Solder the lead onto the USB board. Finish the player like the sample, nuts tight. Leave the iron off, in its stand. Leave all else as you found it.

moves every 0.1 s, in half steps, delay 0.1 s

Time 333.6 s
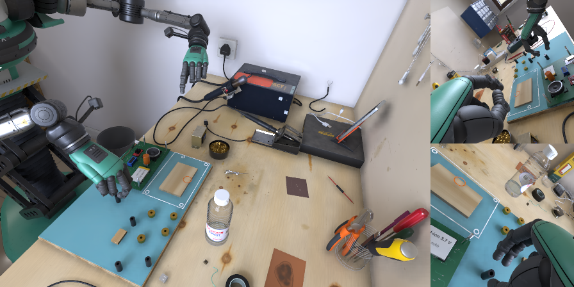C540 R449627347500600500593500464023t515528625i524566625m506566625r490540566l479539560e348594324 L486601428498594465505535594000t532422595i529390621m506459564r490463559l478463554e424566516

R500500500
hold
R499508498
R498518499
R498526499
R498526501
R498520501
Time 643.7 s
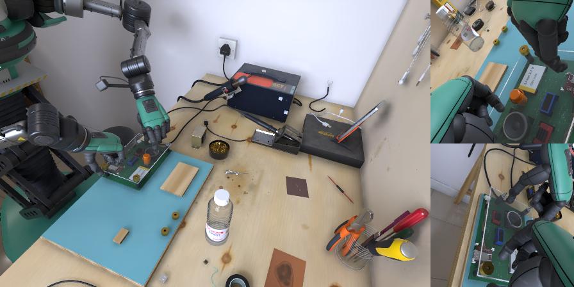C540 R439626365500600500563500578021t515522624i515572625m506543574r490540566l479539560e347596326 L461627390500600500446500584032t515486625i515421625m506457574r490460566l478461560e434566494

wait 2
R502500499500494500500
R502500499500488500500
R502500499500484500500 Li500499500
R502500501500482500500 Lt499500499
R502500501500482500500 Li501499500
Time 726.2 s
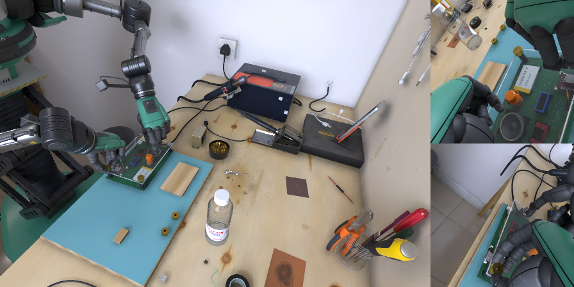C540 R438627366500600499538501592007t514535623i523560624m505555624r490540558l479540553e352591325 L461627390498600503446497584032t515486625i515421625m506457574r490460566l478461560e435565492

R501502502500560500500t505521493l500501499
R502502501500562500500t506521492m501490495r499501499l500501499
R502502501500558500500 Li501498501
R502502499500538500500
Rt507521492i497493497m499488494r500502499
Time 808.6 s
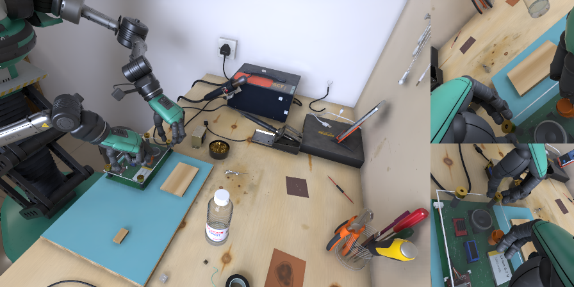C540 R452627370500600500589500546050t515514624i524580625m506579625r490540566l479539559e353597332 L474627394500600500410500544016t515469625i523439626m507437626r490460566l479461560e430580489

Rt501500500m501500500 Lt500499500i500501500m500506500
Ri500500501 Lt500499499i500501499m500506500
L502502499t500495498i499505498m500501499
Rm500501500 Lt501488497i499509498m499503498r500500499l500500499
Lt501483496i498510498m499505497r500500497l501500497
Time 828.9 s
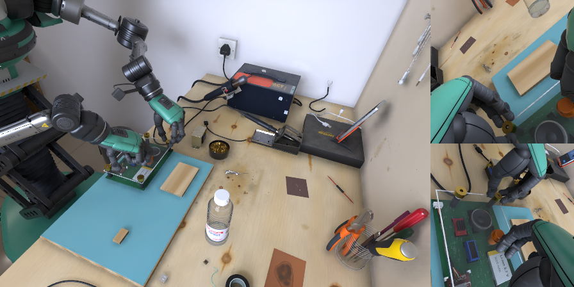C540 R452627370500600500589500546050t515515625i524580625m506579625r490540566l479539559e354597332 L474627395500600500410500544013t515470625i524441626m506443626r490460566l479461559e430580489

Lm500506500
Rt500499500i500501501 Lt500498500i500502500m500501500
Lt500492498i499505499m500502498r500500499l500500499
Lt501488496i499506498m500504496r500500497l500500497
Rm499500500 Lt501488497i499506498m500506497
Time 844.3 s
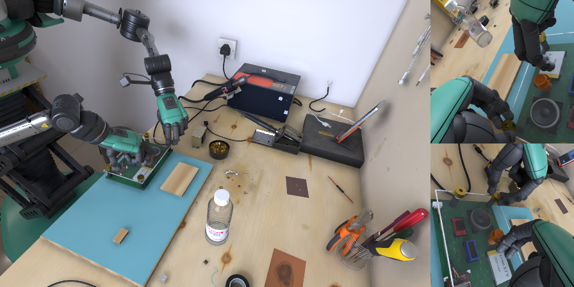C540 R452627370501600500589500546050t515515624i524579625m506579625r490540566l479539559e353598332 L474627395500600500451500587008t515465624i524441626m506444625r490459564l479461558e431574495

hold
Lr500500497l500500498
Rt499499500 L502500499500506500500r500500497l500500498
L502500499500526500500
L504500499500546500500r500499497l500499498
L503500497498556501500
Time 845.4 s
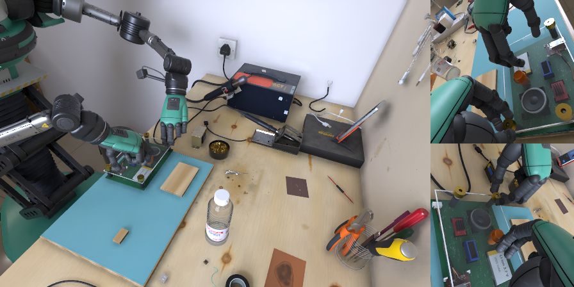C540 R452627370500600500589500546050t515514624i524579625m507579625r490540566l479539559e353598332 L474627395500600500508500600006t517465624i524439627m506448624r490458557l478459552e433575488

Ri499502501 Lt499477490i497518493m500503498
Lt500475489i497519492m500504497
Rm499501501 L499500498502508499500m500504498
L499500498502530499500t500476490m500503498
L499500498502550499500t499476490
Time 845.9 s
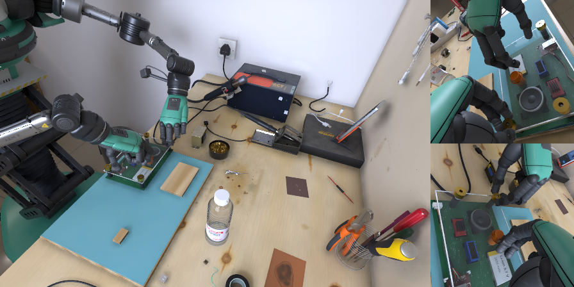C540 R452627370501600500589499546050t515514624i523579626m506580625r490540566l479539559e353598332 L474627395500600500514500599005t516464624i523439626m506448623r490457556l478458551e433575486

Rm500499500 L498502499500560500500
L498502499500556500500i498520492m500501500
Ri501503500 L498502499500536500500
Rt500500501m501499500 L498502499502514499500t498476490m501497502
L498502501
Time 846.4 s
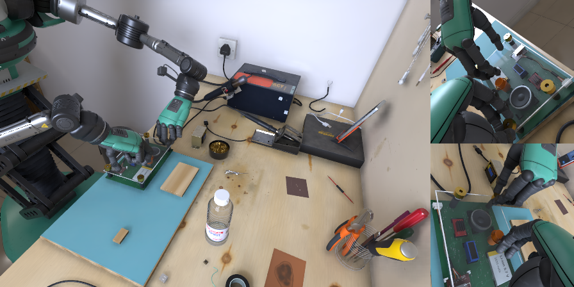C540 R452627370501600500589499546050t515514624i524579626m506580625r490540566l479539559e353598332 L474627395500600499551501586003t517464624i525440626m505451621r490457556l478458551e434574475

R498516499i500503500
L500500500500500500500
hold
R498516499
Rt500500499i500501500 L499500498
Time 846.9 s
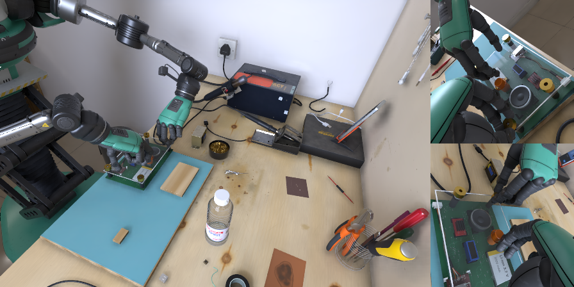C540 R452627370500600500589500546051t515514625i524581625m507579625r490540566l479539559e354598332 L474627395500600499551501586003t516463624i526440626m506450622r490457556l478458551e434574476

L500500500500500500500i495520492m500496503
Rm499500500
Rt500501500i500500501
hold
Rm500501500
Lt499485494i496514495m501498501
Lt500497499i499503499m500499500
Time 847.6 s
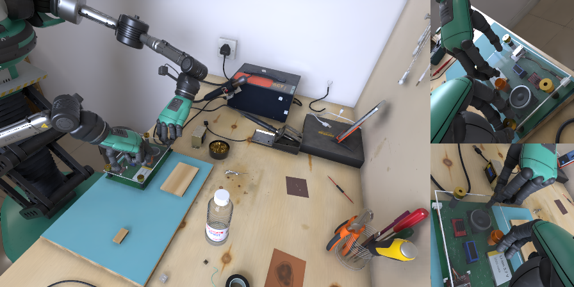C540 R452627370501600500589499546051t515514624i524580626m506579625r490540566l479539559e353598332 L474627395500600498551501586002t515462624i526440626m505450623r490457556l478458551e434574476

Ri500499499 Lt500501500i500499500
Lt500501500i500499500m500498500
Lt499501500i500498500m500497501
Lt499501500i500498500m500496501
Rt500502500m500499500 Lt499506499i499495499m500488502r500501502l500501501
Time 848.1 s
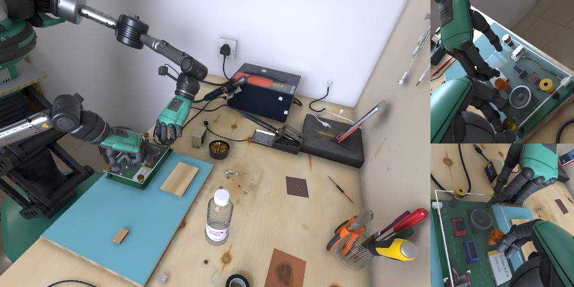C540 R452627370500600500589500546051t515514624i524580625m506580625r490540566l479539559e353598332 L474627395500600499551501586007t516466624i527437626m505449622r490457556l478458551e434574476

Rt500502501 Lt499506500i498497499m501485503r501503503l501502505
Ri500498501 Lt500504500i498499499m501483503r500502506l500501503
Rm500499501 Li498501500m501491503r500501504l501502503
L502502499502490499500i499502500m500500501l501502503
L500504500504460501500r500500502
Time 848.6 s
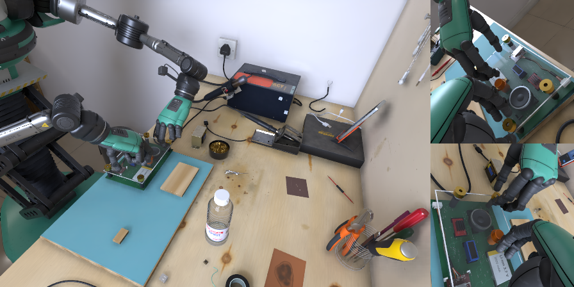C540 R452627370500600500589500546050t515514625i524579626m506579626r490540566l479539559e354598332 L474627395500600499549501587022t515471624i524435625m506432626r490460562l479461556e434574476

Rm500501500 L500504500502430501500r500500502
L498502501500416500500r500500502l500500502
L498500501500414500500m500501500r500500502
Rt500502499 L499500498499414502500r500500502
Ri500499499 L499502498499412502500l500499501
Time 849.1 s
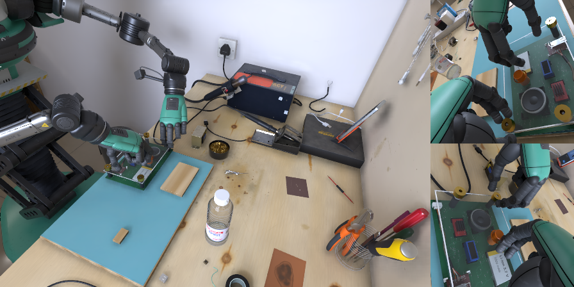C540 R452627370501600500589499546050t515514625i524579626m506580626r490540566l479539559e353598332 L474627395500600501483499599020t515471624i524436625m506436625r490460565l478462559e431575492

L499502498499412502500e496494522
L499502498500422500500
L502500499500452500500
hold
Rm500499500
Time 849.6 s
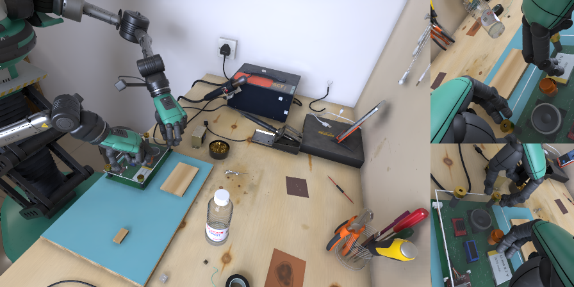C540 R452627370501600500589499546050t515514624i524578625m506580625r490540566l479539559e353598332 L473627395500600500437500577020t515471624i524436625m506436625r490460566l478461560e431575495

hold
Ri501501501
R498516499t501501501
hold
L502502499
Rt500501500i500501500
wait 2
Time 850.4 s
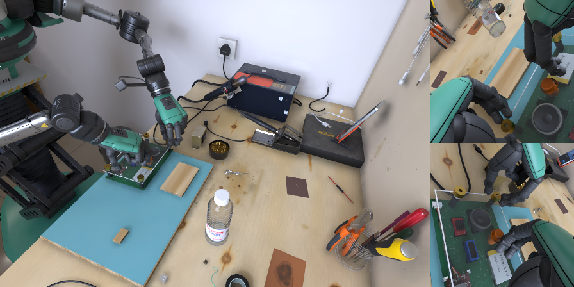C540 R452627370500600500589500546049t515515624i524579625m506579625r490540566l479539559e353598332 L473627395500600500437500577020t515471624i524436625m506436625r490460566l478461560e431575495

Rt500501500i500502500
Rt500500501 L499500498t500498500i500503500m500503500
Rt500500501 Lt500496500i500505500m500505500
Li500505500m500505500
Rt500499500 Lt500496500i500505500m500506500
Lt500501500i500501500m500503500
Lt501492497i499505498m500504497l501500499
Ri499501501 Lt502482493i498509496m500508495r500500497l501500497
Rt500499500
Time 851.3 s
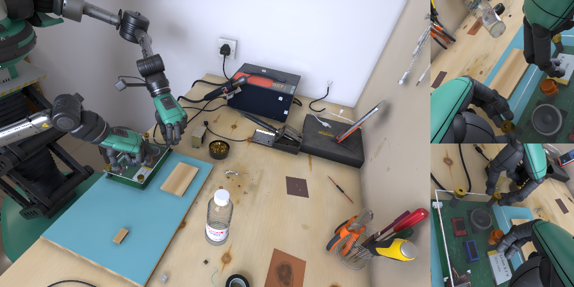C540 R452627370500600500589500546049t515515625i524579625m506579625r490540566l479539559e354597332 L473627395500600500437500577011t515467624i524441625m506442625r490460565l479461559e431575495

Lt501484495r500500497l501500497
Lr500500497l501499498
Ri500502500 Ll501499498
Lr500500497l500500498
hold
R499516498t501499500 Lr500499497l500500498
hold
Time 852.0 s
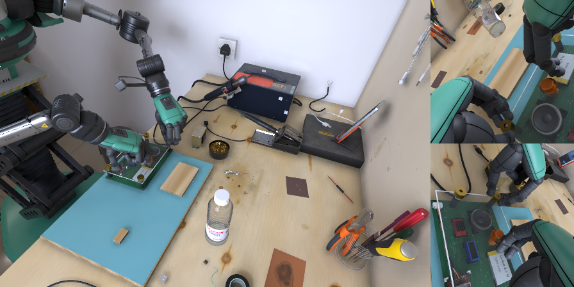C540 R452627370501600500589499546050t515514624i524579625m506579625r490540566l479539559e353598332 L473627395500600500437500577009t515466624i524441625m506442625r490460558l479460553e431575495

Ri500502500
Lt502485495r500499499l500499499
Rt501500500i500503500
hold
Lr499499499l500499499
L500500500500504500500
Rm500501500 L502500499500520500500
L502500499500536500500
L502500499500546500500r500499499
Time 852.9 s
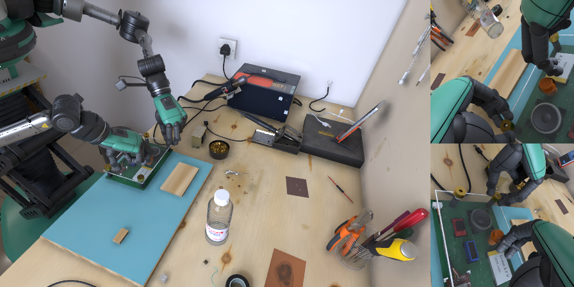C540 R452627370501600500589499546050t515514624i524579625m506579625r490540566l479539559e353598332 L473627395500600500441500581009t515466624i524441625m506442625r490458556l478458551e431575495

L502500499500550500500i498509497
Ri500503501m500500501 L502500499500550500500t501485495
L500500500500546500500m499506498
L499498498498530501500t499484495i498510497
L499498498498514501500
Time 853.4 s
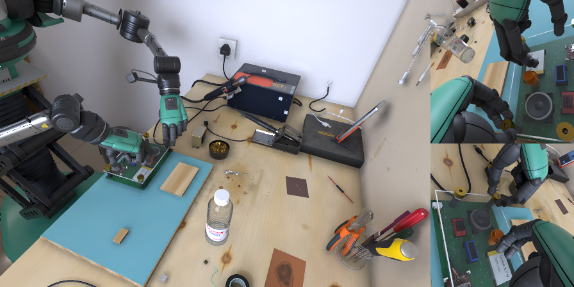C540 R452627370501600500589499546050t515514624i524579626m506579625r490540566l479539559e353598332 L473628395500600500481500598007t519465624i524441625m506444624r490457556l478458551e431575493

Lt497483494i498511496m500505497
Ri500504500 Lt497481492i498512495m500506496
Rt501501501 L499500498502502499500t497479491i498513495m500507496
Rm500501500 L501500498502518499500
R498516499 L501500498500538500500
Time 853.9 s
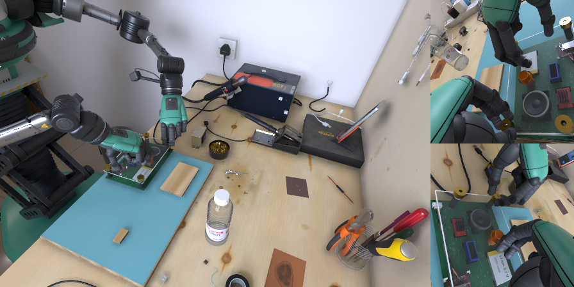C540 R452627370501600500589499546051t515514625i524581626m506579625r490540566l479539559e353598332 L473628395499600500489500599006t518464623i525441625m505444624r490457556l478458551e432575492

L501500498500548500500
L499500498499546498500
L499500498499532498500t494480491
Ri501500500
Ri501500500 Lt492480492i497514495m501504498
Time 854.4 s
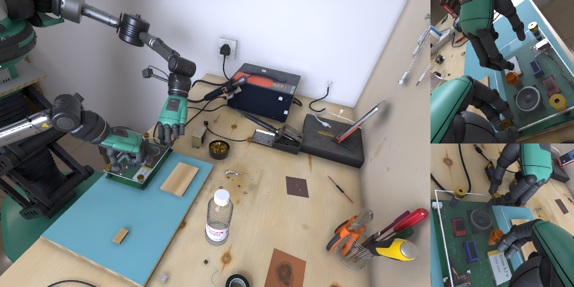C540 R452627370500600500589500546051t515514625i524581626m506579625r490540566l479539559e354597332 L474628395500600500519500598005t521464623i525441625m505446624r490457556l478458551e432575486

Ri500499500
Rt500501499 L499500498500502500500t491480491i497514494
L498500499502514499500
Ri500499500 L498500499502528499500e508492475
R498514499i500498500m501501500 L498500499502538499500t489480491
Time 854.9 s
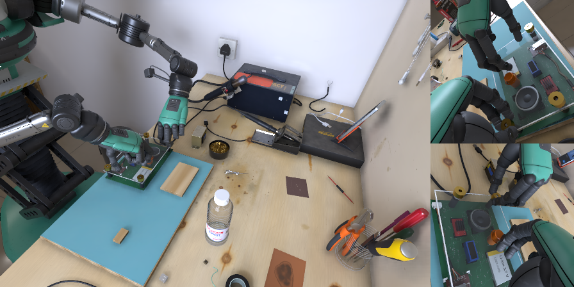C540 R452627370501600500589499546051t515514624i524581625m506579625r490540566l479539559e353598332 L474628395500600500527500596005t521464623i525441625m505446624r490457556l478458551e433575484

L498500499500536500500
R498516499 L498500499500524500500
Ri499498500
R496514499t500502501 Lt488480491i497514495m500504498
Ri499497501m500501501
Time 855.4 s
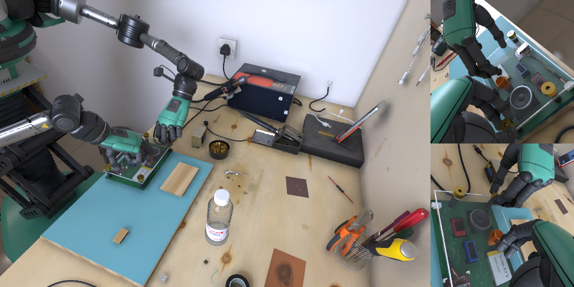C540 R452627370501600500589499546052t515513624i524581625m507580625r490540566l479539559e353598332 L474628395500600499543501590005t520464623i525441625m505446624r490457556l478458551e434574479

R498516499t500503501m499501501 L498500499502504499500
Ri500497500 L498500499502518499500
L499500498500532500500
L499500498500538500500
R497516497i500498500 L498500499502538499500
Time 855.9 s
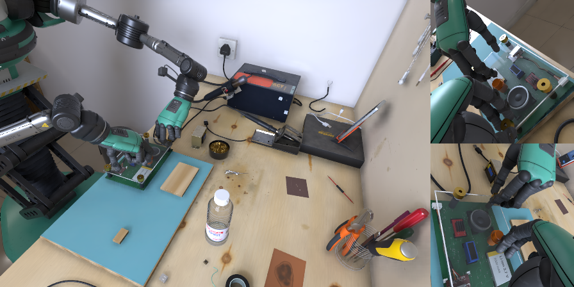C540 R452627370501600500589500546051t515514625i524578626m506580626r490540566l479539559e354598332 L474627395500600499558501582005t519464623i525441625m505446624r490457556l478458551e434573473

L498500499502526499500
Rm500499500 Lt497483493i496515494m501502499
Rt501503500i500499500 Lt505485495i495517493m501503499
R498516499t500503499 Lt510483494
Ri500500499 L500500500500500500500
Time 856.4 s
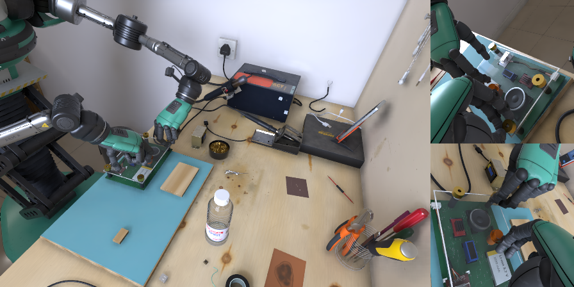C540 R452627370500600500589500546050t515514625i524578626m506580625r490540566l479539559e353598332 L473627394500600499567501575000t506460621i523441625m506448623r490457556l478458551e434572469

Lt509482493i497518493m500502500
Ri499500500 Lt509482494i498517494m499508496
Ri500501500
Lt510480493i497515495
Lt510485495i497511496m500503497r500500501l500500501
Rt500501500i500501501m500499500 Lt508499499i499500498m500493500r500502506l501501504
Ri500501501 Lt508511502i500492499m500485502r500502505l500501505
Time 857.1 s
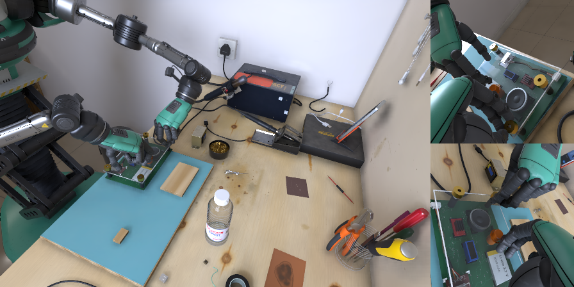C540 R452627370501600500589499546049t515515624i524579625m506580625r490540566l479539559e353598332 L473627394500600498567501575002t508461622i524441626m506448623r490458558l478459552e434572469

Lt507513502i500491499m500485502r500502508l501502506
Lt507513502i500492500
Ri500502500 Lt505507501r500500504l501501503
Lt501502500i500499500
Rt500500501 Lt499499500l500500501
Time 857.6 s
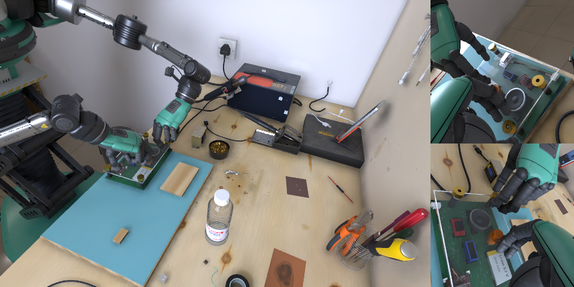C540 R452627370501600500589499546049t515516624i524579625m506579625r490540566l479539559e353598332 L473627395500600499567501575028t517476625i524432625m506433625r490460566l479461559e434572469

L502484501502500499500t498498500
L501462502502498499500
L497460503502486499500
Rt500499500 L491478505501472502500
Rt500498500 L487496506501464502500
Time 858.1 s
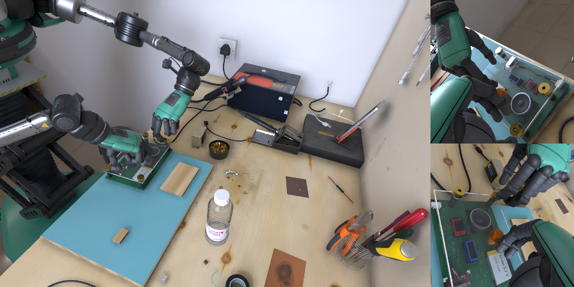C540 R452627370500600500589500546048t515516624i524579625m506579625r490540566l479539559e354598332 L472621395500600500559500580027t515474625i524432625m506433625r490460566l479461559e435571475

L485500506501460502500
L485500504500460500500
Ri500502501 L485500504500460500500
Rt500498501 L485500504500460500500e494498552
Rm500501500 L485500506501460502500
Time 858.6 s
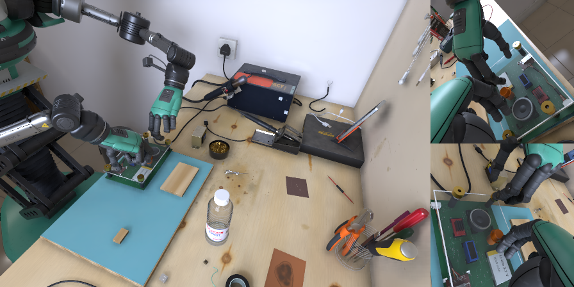C540 R452627370501600500589499546048t515515624i524579626m506579625r490540566l479539559e353598332 L468621397500600500528499596027t515474625i524432625m506433625r490460566l479461559e433574489

Rt500497500 L487500506499462502500
L487502504499462502500
Ri500503500 L487502504500460500500
Rt500497500 L485500504500460500500
Ri501504500 L485500504500460500500
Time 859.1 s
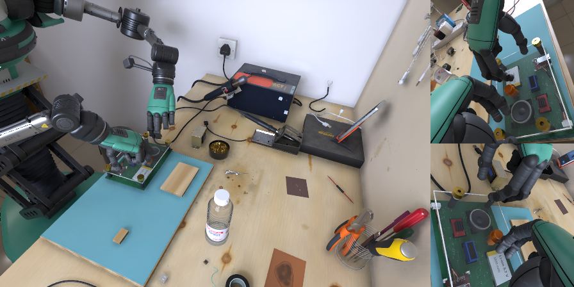C540 R452627370501600500589499546049t515515624i523578626m506580625r490540566l479539559e353598332 L464621398500600500494500600027t515474625i524432625m506433625r490460566l479461559e430573499

L485500504501460502500
Rt500496500 L485502504501460502500
L485502506501460502500
L485502506500460500500
L485500504500460500500
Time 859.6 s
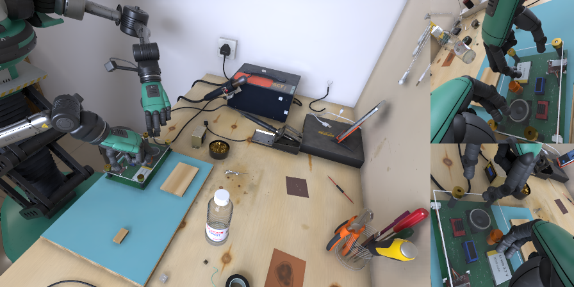C540 R452627370501600500589499546050t515514624i524579625m506580625r490540566l479539559e353598332 L460621399500600500460500591027t515474625i524432625m506433625r490460566l479461559e428573504

L485500504500462500500
Ri500504500 L487500504502462501500
Rt500498501 L485502504502460501500
L485502504501460502500e500504494
L487506504500464500500
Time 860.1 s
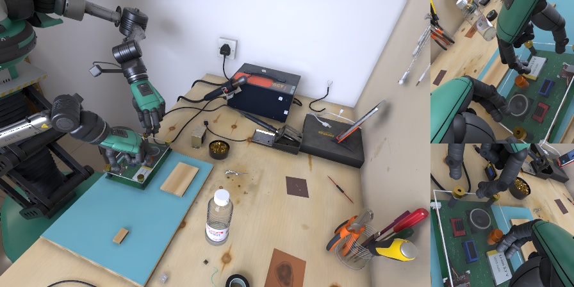C540 R452627370500600500589500546052t515513624i524581625m506580625r490540566l479539559e353598332 L456621401500600500431500572027t515474625i524432625m506433625r490460566l479461559e428575504

R498516499 L490510503500470500500
Rt500504500i500498500m500498500r500500499 L492512500500482500500
Rt500508499i500496500m500497500r500500497l500500497 L498506501
hold
Ri500495500m500498500r500500497l501500497
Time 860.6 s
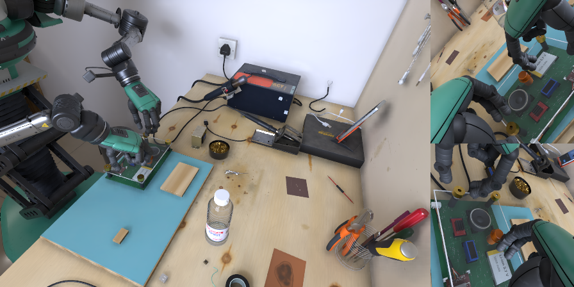C540 R452627370500600500589500546047t515517624i524581625m506577625r490540563l479539557e353598332 L454622401500600500421500562027t515474625i524432625m506433625r490460566l479461559e427576502

Rt500503500r500500497l501501498
Rt500501500i500496500m500501500l500501498 L504508499
Ri500497500r500501498 L506516500t500498500m500501500
Rt500499500i500498500r500501500l500500501 L504522501t500497499
Rm500501500r500501501 L504522499t501492498i500502500m500503499r500500499l500500499
R498516499r500500502 L502516499t500499500m500501500r500500501l501500500
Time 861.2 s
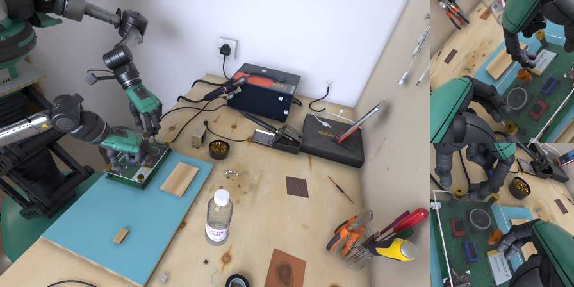C540 R452627370501600500589499546046t515517624i524580625m506578625r490541561l479540555e353598332 L455625401500600500421500562024t515472624i524432625m506434625r490460566l479461559e427578502

Rt500499500l500500501 Lt500497500i500501500m500501500r500500499
Rr500500502l500500501 Lt499503501m500499501r500500501l500500501
Rl500500501 Lt500501500m500501500
R498516499t500498501i500499500 Lt500497500i500503500m500504500
Rl500500501 Lt500496500m500505500
Li500504500m500505500
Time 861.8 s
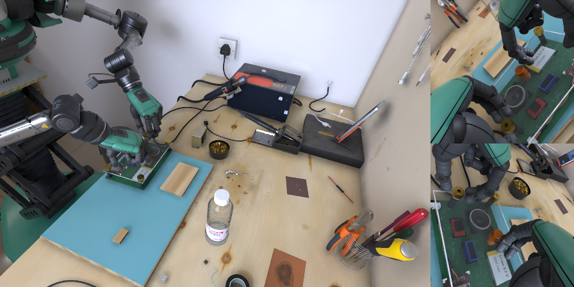C540 R452627370501600500589499546047t515517624i524580625m506578625r490541564l478540557e353598332 L455627401500600500421500562017t515469624i524435625m506437625r490460566l478461560e427578503

Lt500497500i500504500m500505500
Lt500502500i500504500m500505500
Lt500502500i500504500m500505500
Rr500500501 Lt500498500i499500500m500501500
Lt501492498i499502499m500502498r500500498l500500499
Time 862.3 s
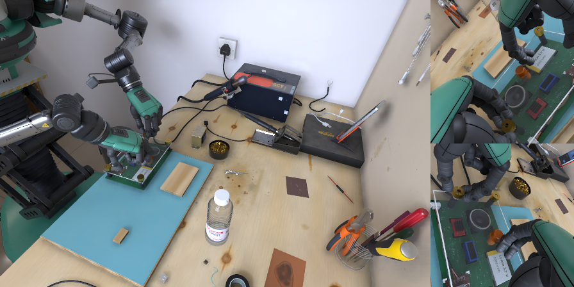C540 R452627370500600500589500546047t515517624i524579625m506578625r490541564l478540558e354598332 L455626401500600500421500562012t515468624i523439625m506443626r490460566l478461560e427578502

Lt501487496i499504498m500504497r500500497l501500497
Lt501487496i500506498m500506497r500500497
Lr500500497l501499497
Li499506498r500500497
Lt501488496i499507498r500500497l500500498
Lt501487496r500500497l500500498
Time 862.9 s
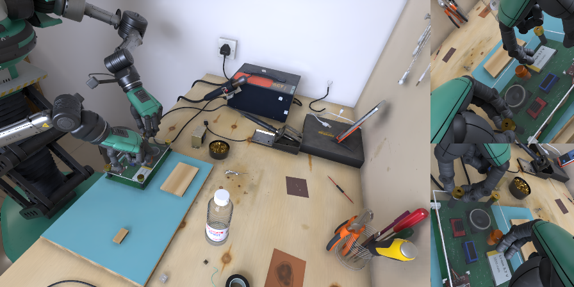C540 R452627370500600500589500546047t515517624i524579625m506578625r490541565l478540558e354598332 L455627401500600500421500562009t515466624i524440625m507444625r490460561l479460555e427578503

Lm499506497l500500498
Lt502486496i498507498r500499497l500499498
hold
L501498496t502485495i498508497m500505498r500499498l500499498
Lr500499498
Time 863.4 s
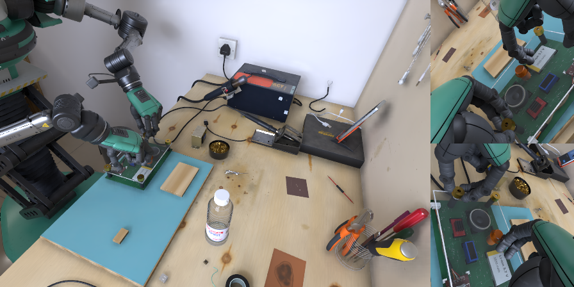C540 R452627370500600500589500546047t515517624i524579625m506578625r490541565l478540558e354598332 L455627401500600500421500562007t515465624i523440625m506445624r490459557l478459552e427578503

Ll500499498
Lr499499499
hold
L501498496500514500500
L499498496500552500500
L499498496500586500500
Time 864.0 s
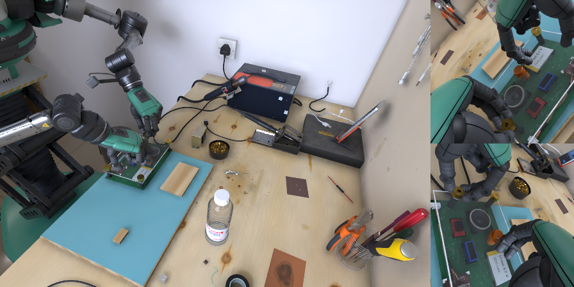C540 R452627370500600500589500546047t515517624i524579625m506578625r490541565l478540558e354598332 L455627401500600500431500572007t514465624i523440625m506445624r490458556l478458551e427577504

L501498498500598500500
L501498498500596500500e514468498
L501498498500594500500
L501496498498596501500
L499498498498600501500t502484495i499510497r500499500
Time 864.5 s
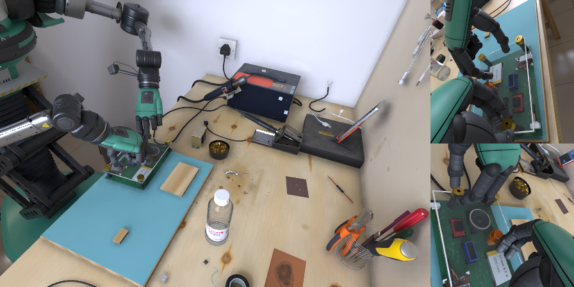C540 R452627370500600500589500546047t515517624i524579625m506578625r490541565l478540558e354598332 L455627401500600501499499600007t515465624i523439625m506445624r490458556l478458551e429571504

L499498498498604499500
L499498498499604498500
L498498499500600500500
L498498499500568500500e513492436
L498498501500530500500
